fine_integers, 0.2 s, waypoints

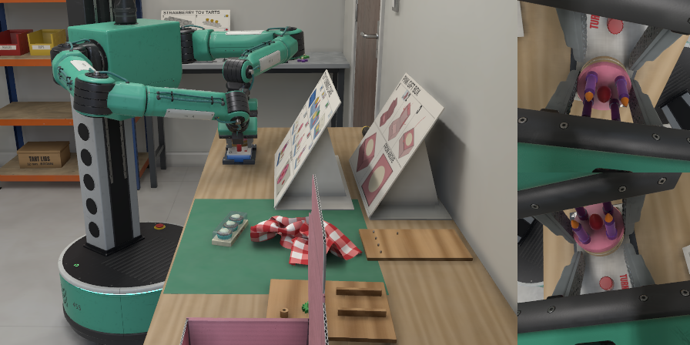R 546 -15 44, -42 57 -70, 80 60 0, 48. L 522 16 48, 1 1 -100, -81 -59 -1, 59. Base. Camera 1686 -1381 582, -58 74 -34, 79 61 -1
54581,-1491,4393,-10771,-21393,-4519,4813,52202,1558,4835,-27908,14216,-38,5912,0,0,0

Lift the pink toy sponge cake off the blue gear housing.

54539,-1457,3573,-10927,-21587,-4411,4818,52176,1522,6449,-27993,14272,36,4942,9,41,-3
